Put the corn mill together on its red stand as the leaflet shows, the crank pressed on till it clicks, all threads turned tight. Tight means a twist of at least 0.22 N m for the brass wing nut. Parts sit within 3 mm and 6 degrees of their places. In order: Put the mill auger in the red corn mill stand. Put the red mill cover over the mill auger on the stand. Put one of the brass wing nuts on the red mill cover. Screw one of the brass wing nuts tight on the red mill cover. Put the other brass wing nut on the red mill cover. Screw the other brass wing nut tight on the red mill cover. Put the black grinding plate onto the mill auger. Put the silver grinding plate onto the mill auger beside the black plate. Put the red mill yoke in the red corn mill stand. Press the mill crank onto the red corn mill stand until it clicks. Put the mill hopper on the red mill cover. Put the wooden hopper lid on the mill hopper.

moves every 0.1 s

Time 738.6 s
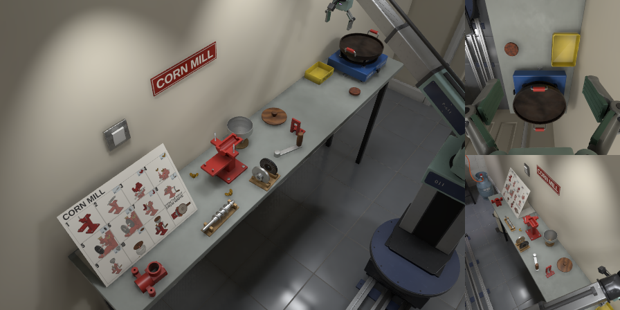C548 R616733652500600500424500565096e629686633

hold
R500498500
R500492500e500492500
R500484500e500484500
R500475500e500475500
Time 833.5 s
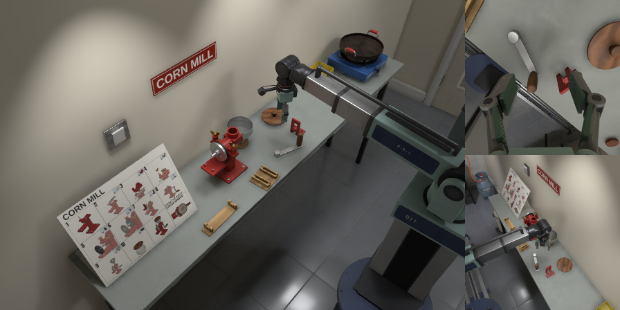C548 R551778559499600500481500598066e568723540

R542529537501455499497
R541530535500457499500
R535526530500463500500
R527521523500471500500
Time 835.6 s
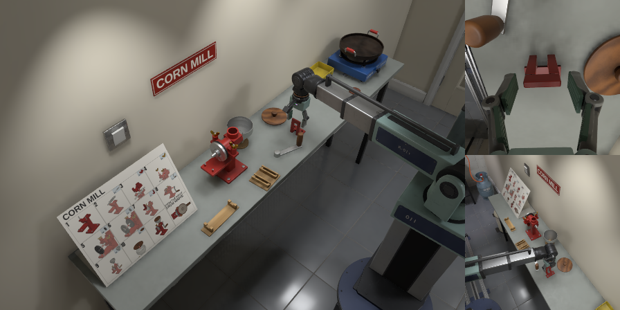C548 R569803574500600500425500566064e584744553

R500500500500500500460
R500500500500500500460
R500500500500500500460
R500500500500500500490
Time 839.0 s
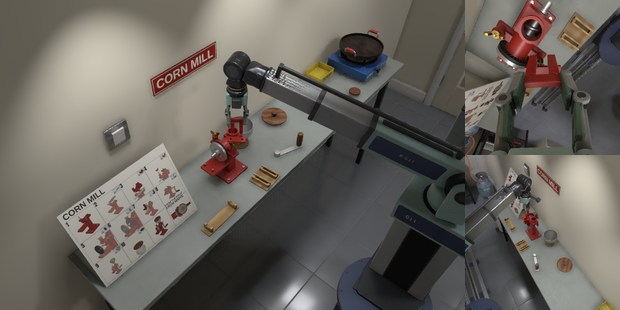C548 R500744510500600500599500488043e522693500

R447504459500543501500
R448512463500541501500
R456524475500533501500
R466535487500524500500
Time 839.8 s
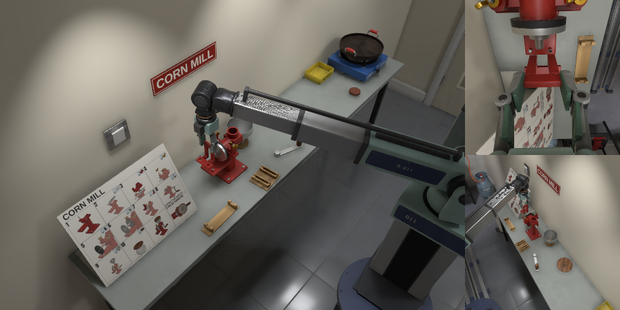C548 R476763498500600500574500432043e499709490

R502521505
hold
hold
hold
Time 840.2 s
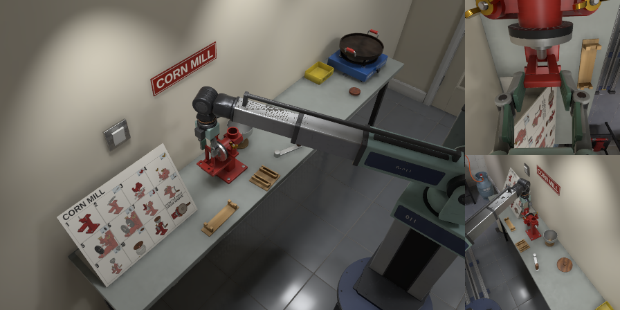C548 R476769499500600500574500432043e500714491

hold
R504500504
R507501508
R509504510
R508506509
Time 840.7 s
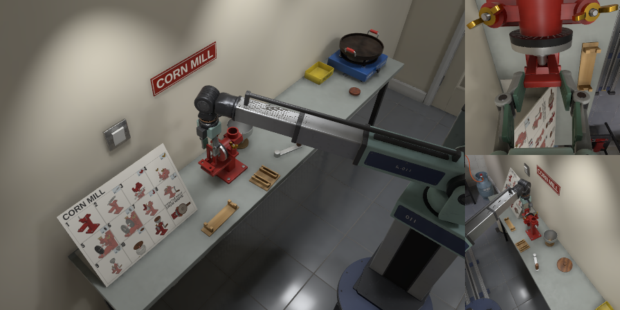C548 R478769501500600500574500432043e501714493

R506507506
R503508503
R501508501
R500509500
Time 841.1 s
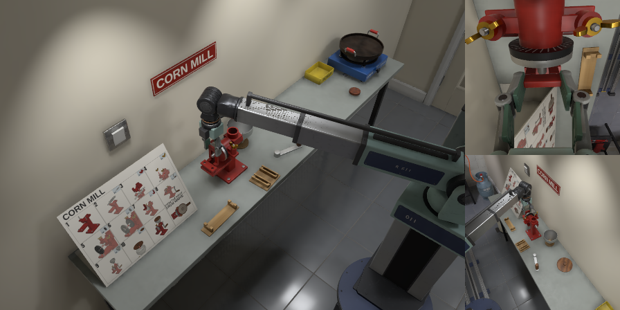C548 R479772503500600500574500432043e503717494

R500509500
R500509500
R500506500
hold
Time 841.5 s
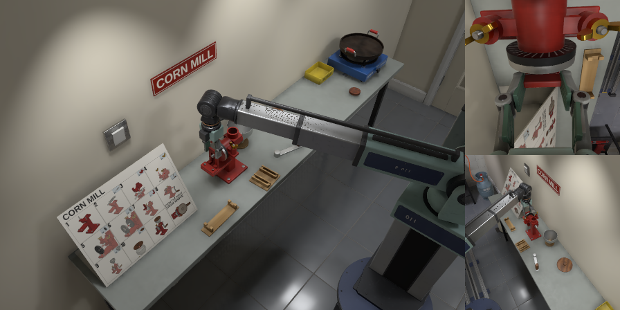C548 R479775503500600500574500432043e503720494

hold
hold
R500500500500500500515
hold
hold
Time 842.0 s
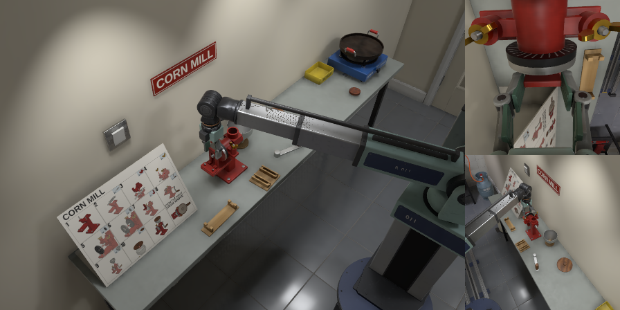C548 R479775503500600500574500432053e503720494

hold
R501499500
R501491500
R504480502500497500497
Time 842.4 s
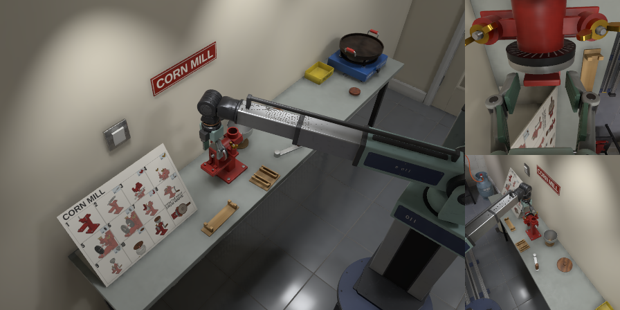C548 R480774503500600500574500432058e503719494

R513471507500489500500
R525467513500479500493
R537466521500469500500
R545469526500463500497
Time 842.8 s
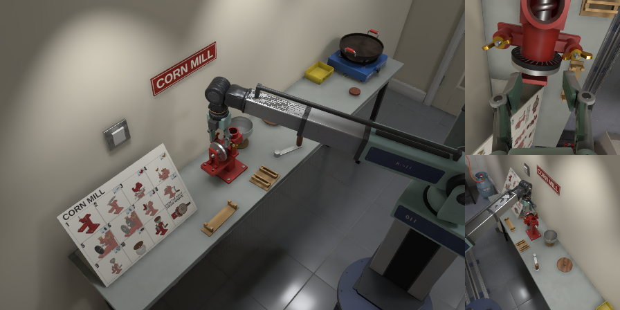C548 R488763507500600500588500453049e509710497

R550477531500459500500
R552487535500459500497
R553498537500460500500
R552508537500463500500
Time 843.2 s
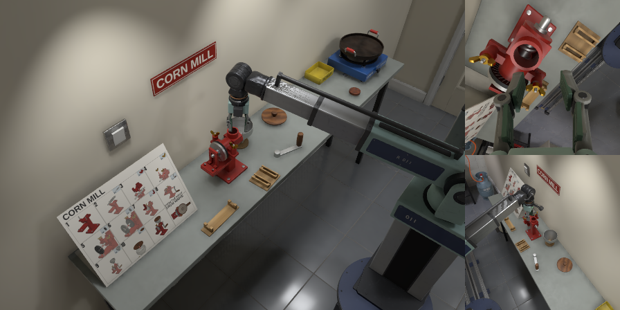C548 R506759519499600500600501498045e526705506

R550521534500468499500
R547531530501474499500
R543539526501480500500
R541544522501484500497
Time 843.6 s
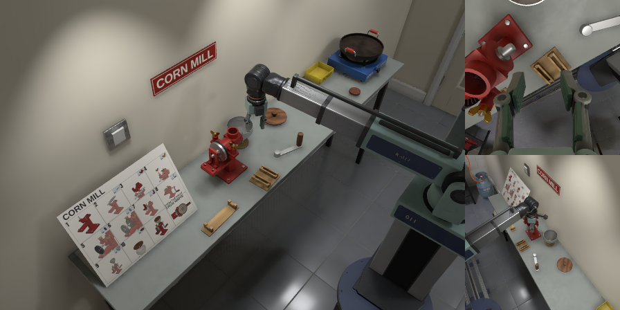C548 R521769529500600500596500527045e541713515

R539547519500487500500
R537549517500489500500
R535549516500491500500
R534550514500493500500
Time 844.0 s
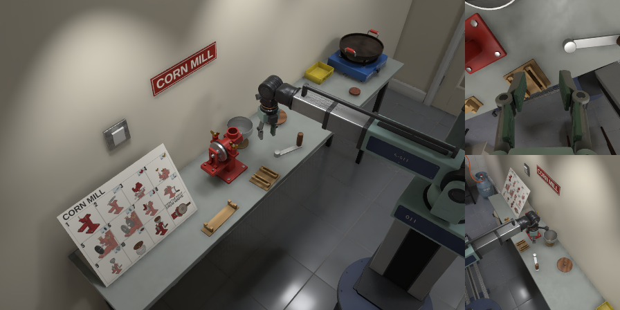C548 R534786535500600500592501539042e552727519

R533550513500494499500
R531549512500495500500
R526542510501496500500
R520533508501497500500
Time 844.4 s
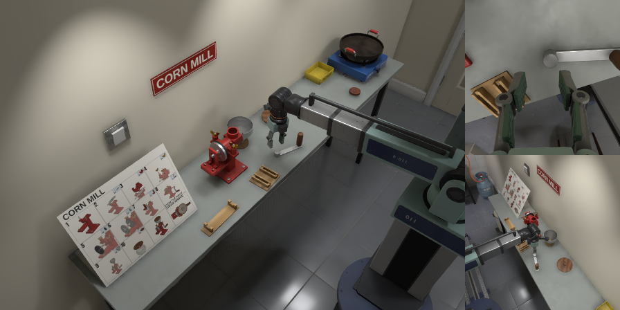C548 R544802539500600500590500544042e562741523

R512520504
hold
hold
hold
R500506501
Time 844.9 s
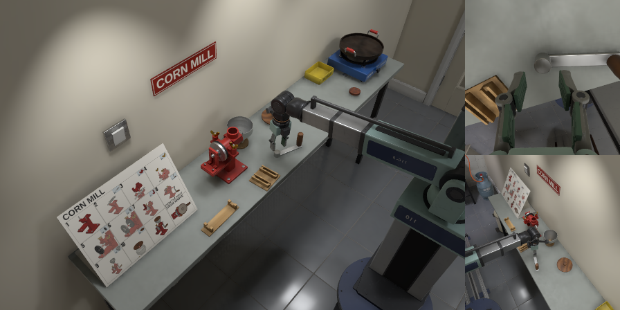C548 R546805539500600500589500545042e565745523

R500514502
R500522502
R500526501
R500524500
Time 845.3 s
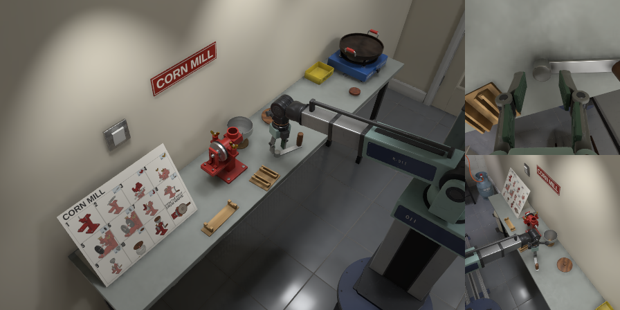C548 R546811540500600500589500545042e564750523

R500519500
R500512500
hold
hold
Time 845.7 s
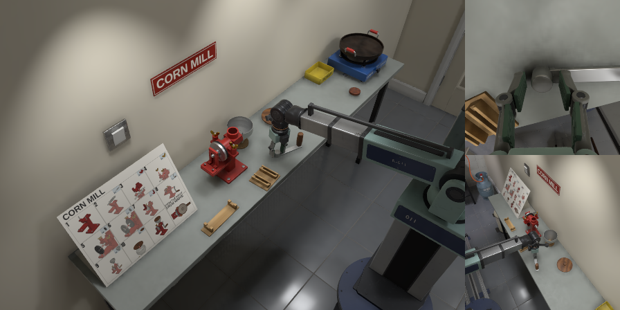C548 R546816540500600500589500545042e564755524

R500500500500500500460
R500500500500500500460
R500500500500500500460
R500500500500500500473
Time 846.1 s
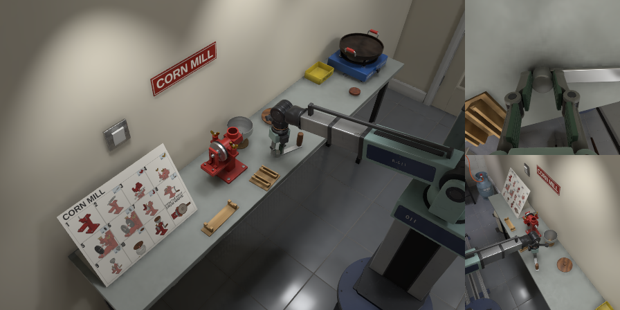C548 R546816540500600500589500545026e564755524

hold
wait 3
R499490500499500501500
R497480500497499503500
R490468500490497509500
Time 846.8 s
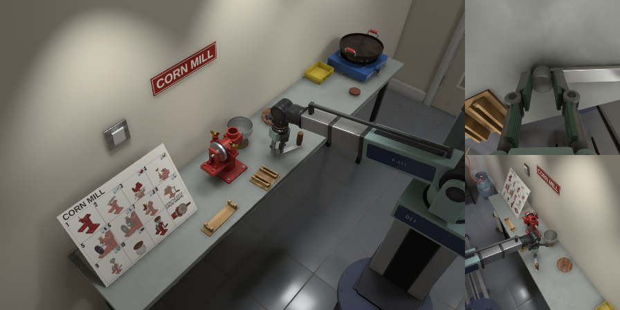C548 R545814540498600499589502546026e565753524

R482462499482494517500
R474459499476492524500
R471458499473491529500
R469459499472491531500
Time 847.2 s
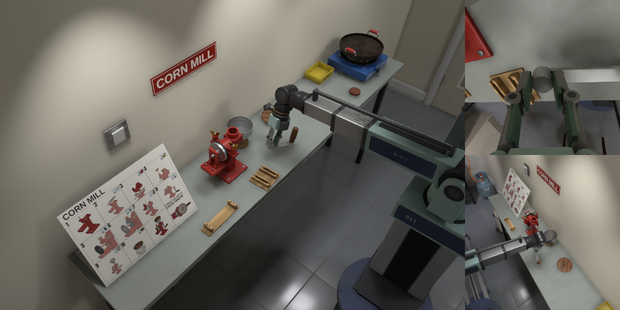C548 R538801539476594475581533548026e569745536

R469460500472492533500
R470465500472492534500
R471470500473493535500
R472476501473494535500
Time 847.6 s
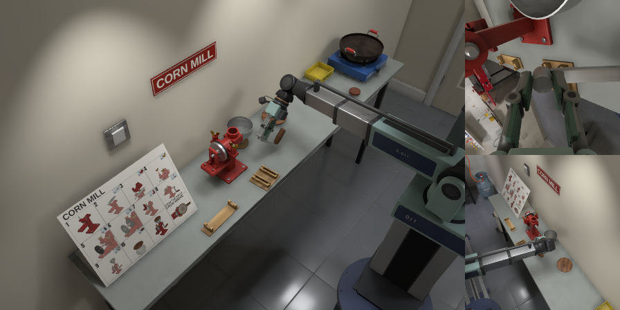C548 R528789539449566445556574537026e573748551

R472482501474495535500
R472485502474496535500
R473488502476498534500
R477489502480499528500
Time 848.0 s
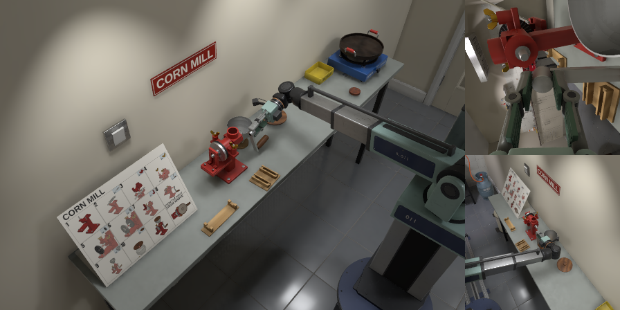C548 R518783539434522428518597513026e571765561

R483491502486500520500
R490494501492500512500
hold
hold
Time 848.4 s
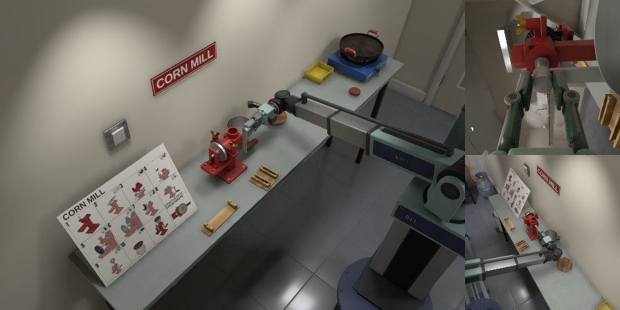C548 R514781540432500427500600500026e568775562

hold
hold
R496499496
R493499493
R491499491
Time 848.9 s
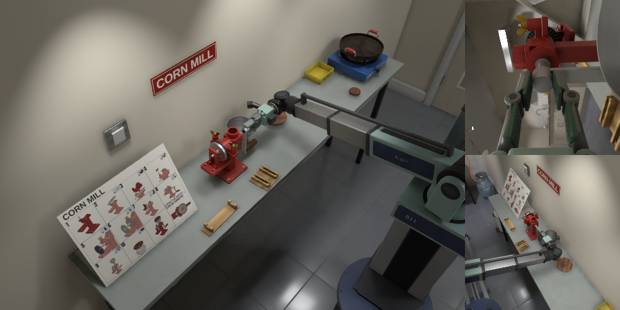C548 R513781539432500427500600500026e567775562

R492500492
R492500492
R491500491
R491499491
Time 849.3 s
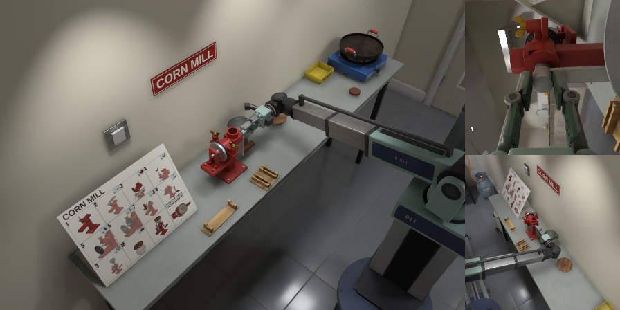C548 R510781536432500427500600500026e564775559

R492499491
R494499493
R495500494
R494499493
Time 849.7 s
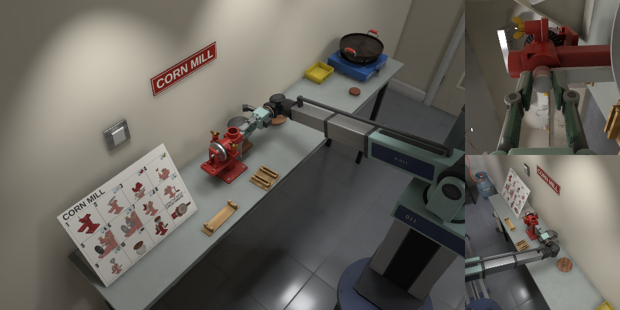C548 R508781534432500427500600500026e563775557

R493499492
hold
hold
R496499496
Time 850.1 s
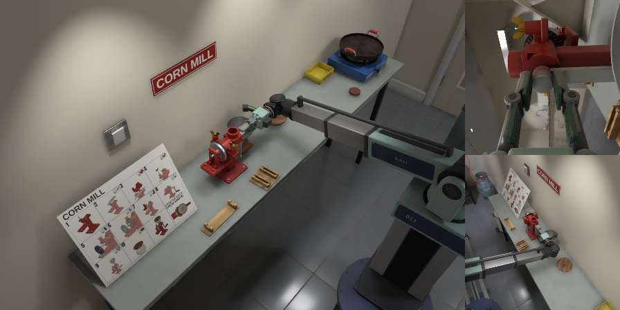C548 R508781534432500427500600500026e563774557

R499499500
R501499501
R502499502
R502499502
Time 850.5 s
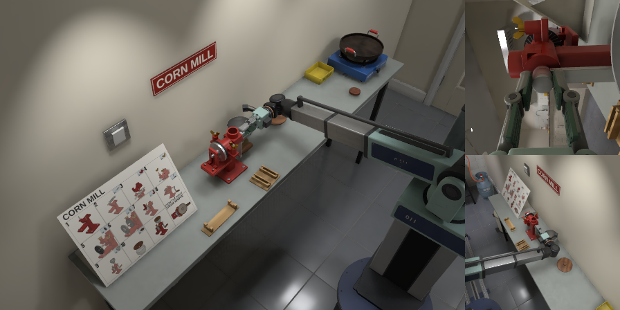C548 R508781534432500427500600500026e563774557

hold
hold
R501499500
R500500500500500500516
hold
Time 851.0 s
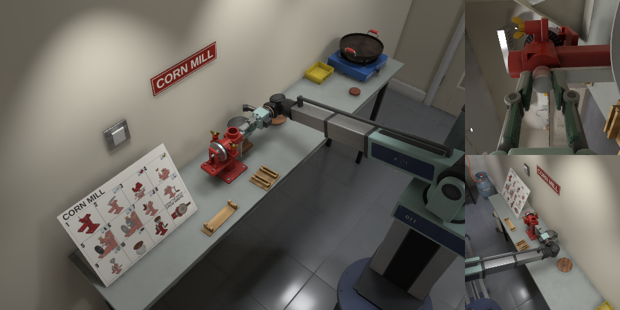C548 R508781534432500427500600500027e563774557

R500500500
hold
R500500501
R505500506
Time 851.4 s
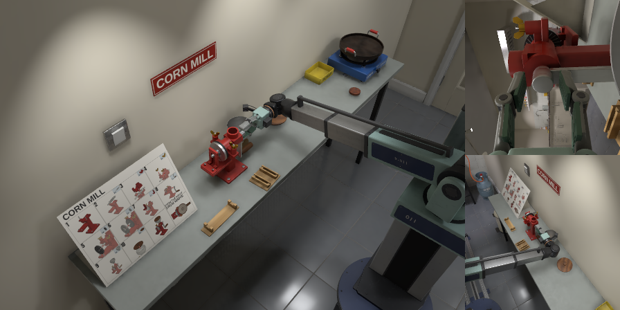C548 R509781534432500427500600500042e563774557

R509499513501500498496
R504497521507500492500
R494495524514500484493
R486495523521501476500
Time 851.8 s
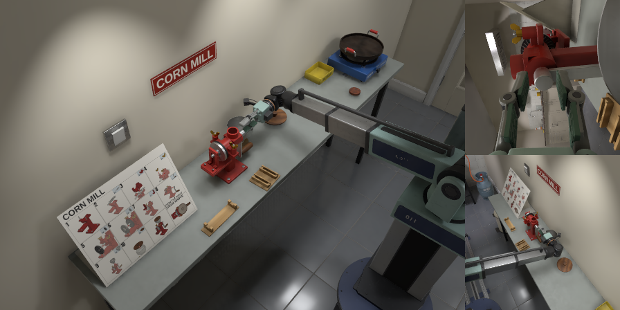C548 R509780541433514428511599510035e563769562

R483497520525501471500
R484500515528502468500
R486502512530502467496
R489504509530503467500
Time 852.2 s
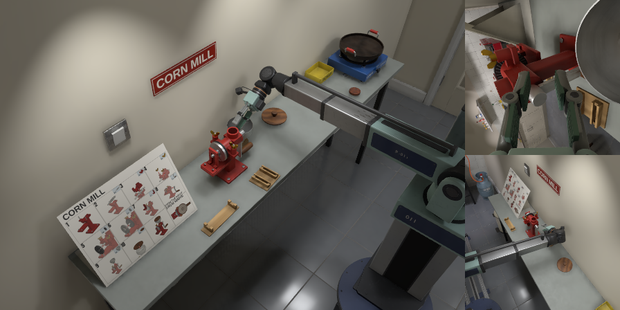C548 R504780546445559440545581538031e553747562

R491505508531504467500
R491506507531504467500
R489506508532504468497
R486507508532505469500
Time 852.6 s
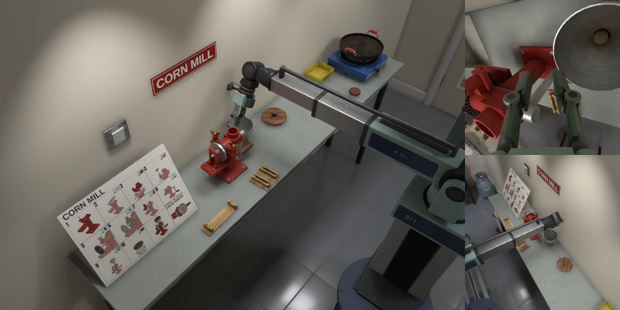C548 R500782548472591470571541558028e537732551

R484507509531505471500
R485507507525504476500
R488506506519503482500
R493504504511502489500
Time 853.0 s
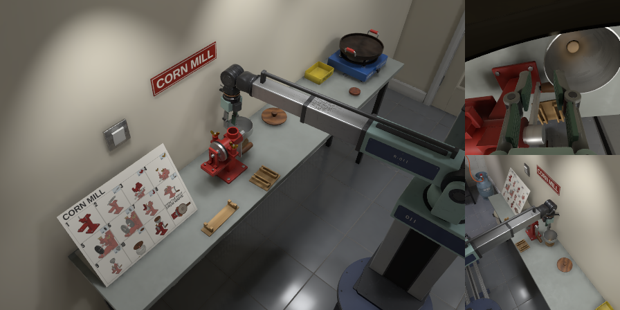C548 R496784551497600497579504561028e519728539

hold
R499501501
hold
hold
R500508500
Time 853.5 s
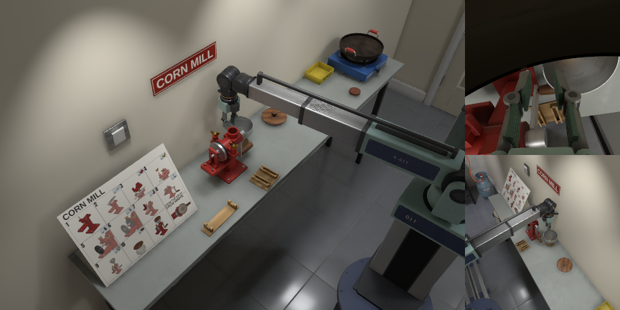C548 R495785551500600500580500560028e516728537

R501516501
R501525501
R500529501
R500526500
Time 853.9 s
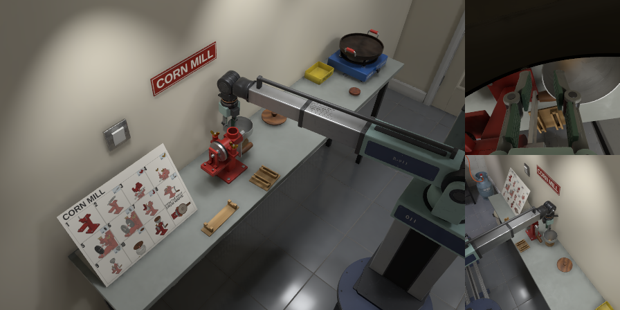C548 R495792551500600500580500560028e516734537

R500521500
R500513500
hold
hold
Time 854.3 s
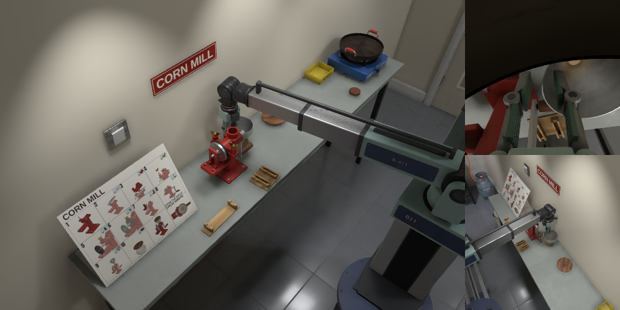C548 R495797551500600500580500560028e516739537

R500500500500500500472
hold
hold
hold
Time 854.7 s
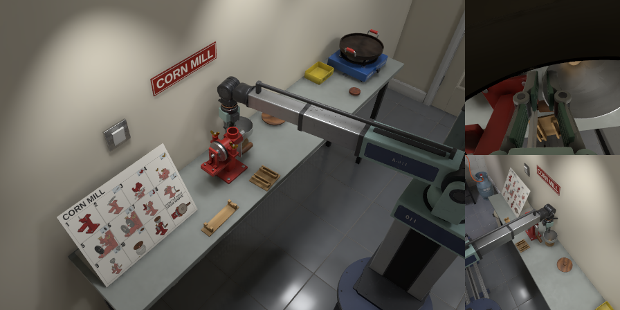C548 R495797551500600500580500560002e516739537

hold
hold
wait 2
R500491500
R500481500
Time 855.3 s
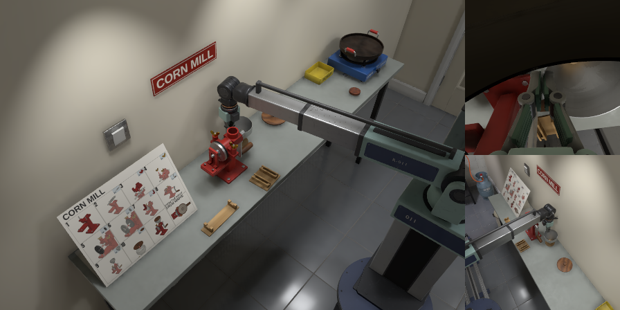C548 R495796551500600500580500560002e516739537

R500469498
R499461496
R497453491
R496445486
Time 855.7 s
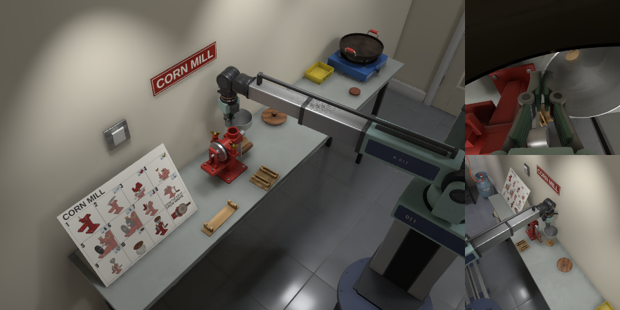C548 R495783550500600500580500560002e516728536

R495440481
R494439479
R494439478
R494441476
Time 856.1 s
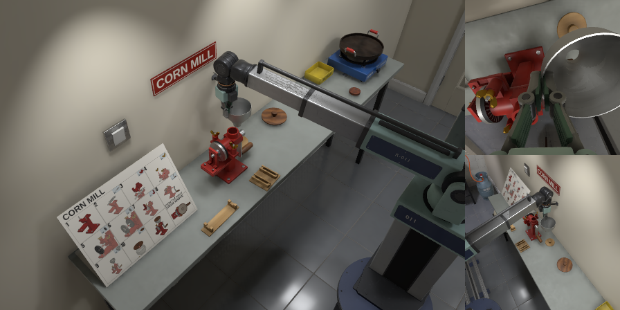C548 R493762543500600500580500560002e514710530

R494443471
R494446466
R493452459
R492459453
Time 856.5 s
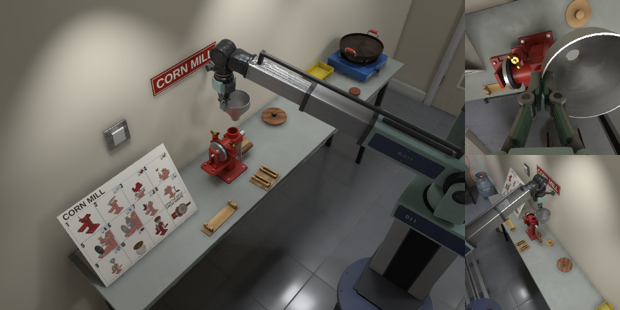C548 R490745531500600500580500560002e512694521

R491473450
R491486451
R493502463
R495512477
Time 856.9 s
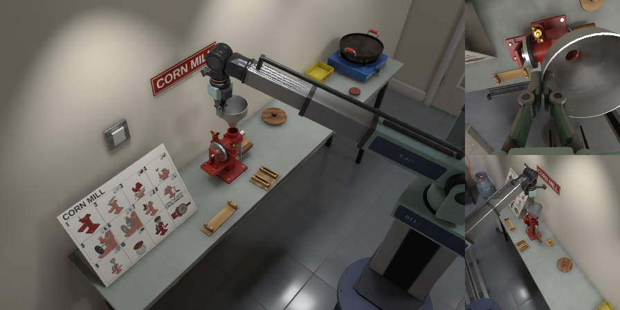C548 R488741516500600500580500560002e510689507

R498513490
hold
hold
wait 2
R501502500
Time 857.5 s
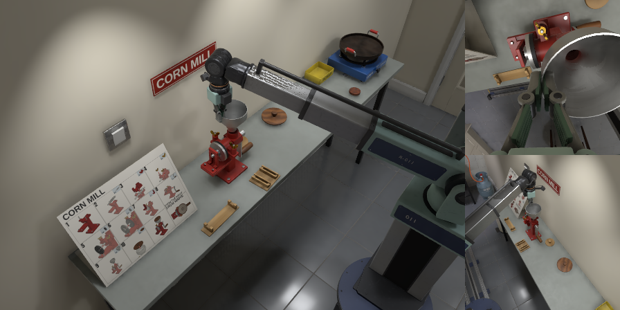C548 R487743514500600500580500560002e510692505

R503505499501500499500
R503508499
R502508499
R501509500
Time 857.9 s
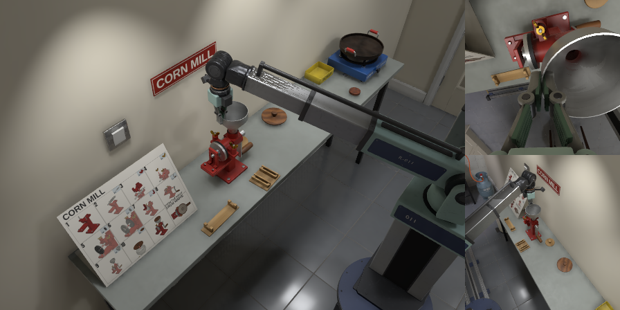C548 R488746514500600500580499560002e510694504

R500510500
R500512500
R500511500
R500508500
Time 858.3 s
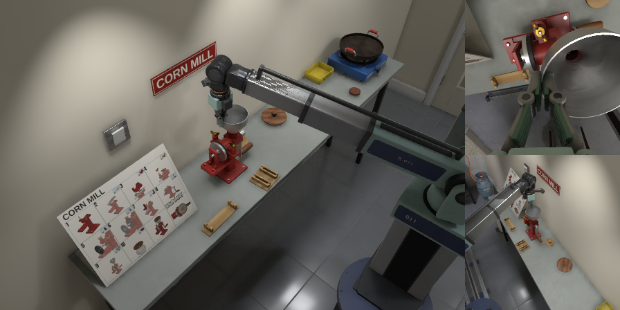C548 R488749514501600500580499560002e510697504

hold
hold
hold
R500500500500500500516
hold
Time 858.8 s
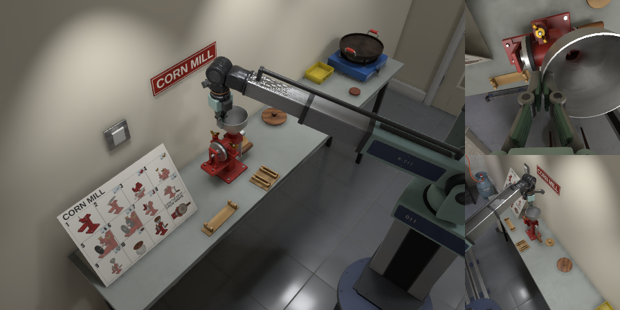C548 R488750514500600500580499560002e510698504

hold
hold
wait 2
R500498500
R500490500
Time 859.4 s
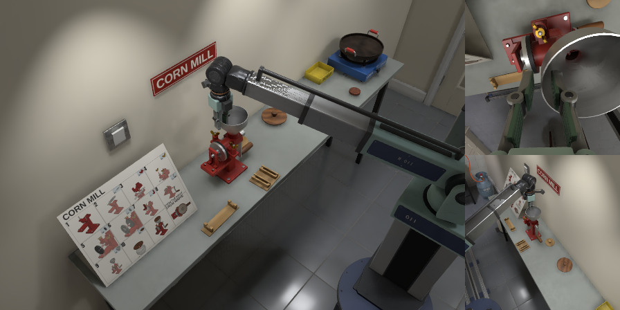C548 R488750514500600500580499560022e510698504

R501480501500500501503
R505469506502500502503
R512462514505501503507
R523462525509503506500
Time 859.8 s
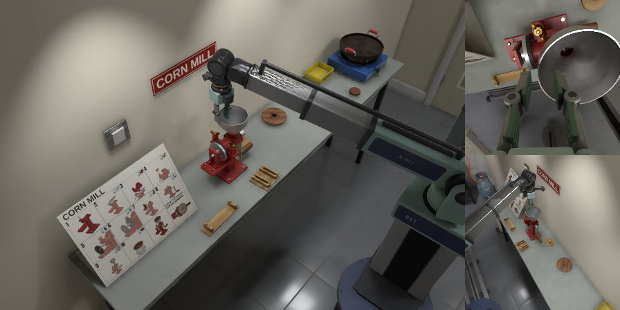C548 R489742516499600502580500560029e512690504

R532468536512504508505
R538481544512504508500
R540496550509503506503
R539511551
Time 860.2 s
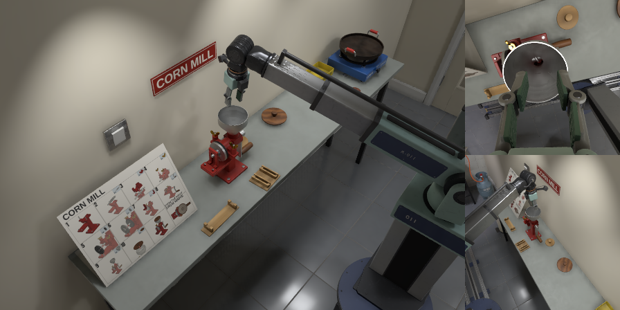C548 R501734529491598515583499556037e527685509

R537522550
R534531548500500499500
R532536546498499498504
R530541545497499497500
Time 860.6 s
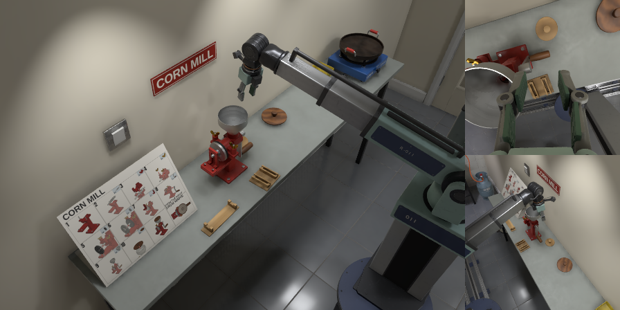C548 R513743546490598516583499556041e538693523

R528542544496499497500
R528544543
R527543542498499498504
R527544541
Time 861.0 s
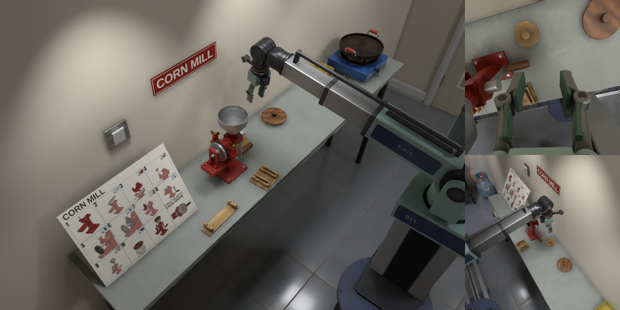C548 R522757560493599512582499557045e545705538

R527543540500500500500
R526543540501500501500
R527544540502501502500
R526544540504501502500
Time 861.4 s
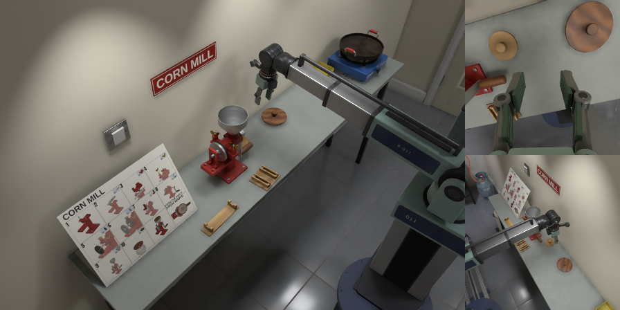C548 R531772574492599512582499557045e553717549

R525544539505502503503
R525543538505502503500
R525543538506502504500
R525543538506502505500
